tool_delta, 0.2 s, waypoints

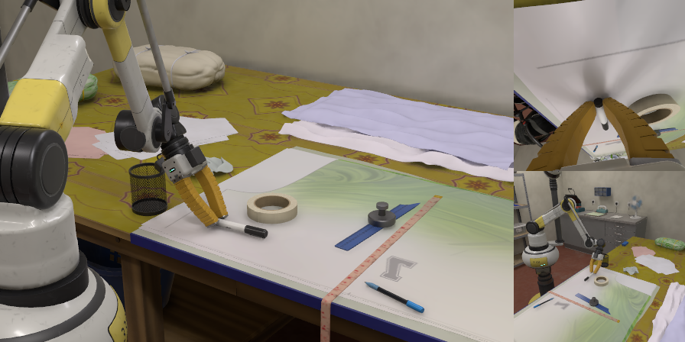R -99 798 1672, 48 83 -29, 52 0 85, 13. Camera 813, -1 38 93, 100 2 0

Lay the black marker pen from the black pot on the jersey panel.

R500500500500500500533
